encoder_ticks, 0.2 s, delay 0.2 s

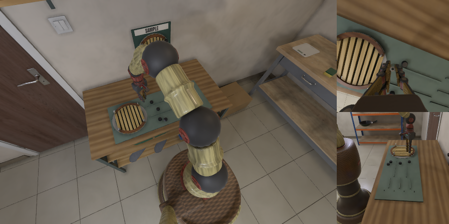R joints -7 31 29 77 -1 42 -14, 673 81 105, 0 -1 -100, 38 -92 1, 13. Torso joints 243. Camera 41 165 938, 46 -21 -86, -41 -91 0
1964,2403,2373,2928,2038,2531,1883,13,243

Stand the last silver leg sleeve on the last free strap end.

1918,2439,2355,2884,2051,2551,1920,8,243
